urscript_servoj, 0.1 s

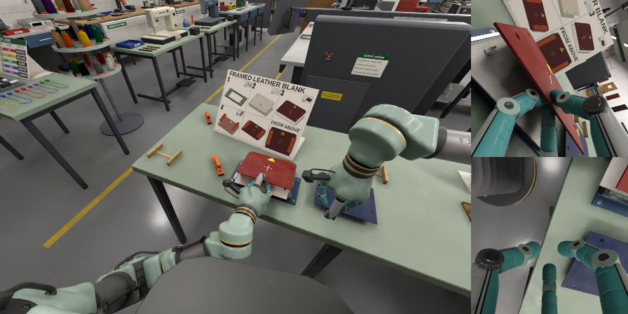R joints 96 44 -92 124 -120 107 -111, 406 -177 1001, 0 1 -100, 92 -40 -1, 25, tips 0 -21 146, 18 10 147, -18 10 146. L joints 20 15 -58 121 -14 -78 -103, 518 2 943, 96 -21 -17, 17 -3 98, 0, tips 0 8 146, 5 -4 146, -5 -5 146. Torso joints 392. Base. Camera 106 14 1431, 71 14 -69, 19 -98 0
servoj([1.6688, 0.7623, -1.6128, 2.1573, -2.0918, 1.8715, -1.9308]) # right
rq_move(210) # right
set_thumb([0.000, -0.021, 0.146]) # right
set_index([0.018, 0.010, 0.147]) # right
set_middle([-0.018, 0.010, 0.146]) # right
servoj([0.3545, 0.2693, -1.0057, 2.1160, -0.2428, -1.3605, -1.7934]) # left
rq_move(255) # left
set_thumb([0.000, 0.008, 0.146]) # left
set_index([0.005, -0.004, 0.146]) # left
set_middle([-0.005, -0.005, 0.146]) # left
set_torso([0.392])
set_base([0.000, 0.000, 0.0000])

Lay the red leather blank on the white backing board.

servoj([1.6717, 0.7580, -1.6180, 2.1572, -2.0963, 1.8763, -1.9293]) # right
set_index([0.019, 0.010, 0.146]) # right
servoj([0.3435, 0.2847, -1.0159, 2.0912, -0.3035, -1.3094, -1.7563]) # left
rq_move(198) # left
set_thumb([0.000, -0.017, 0.128]) # left
set_index([-0.023, 0.014, 0.119]) # left
set_middle([0.024, 0.014, 0.118]) # left
set_base([0.000, 0.000, -0.0002])
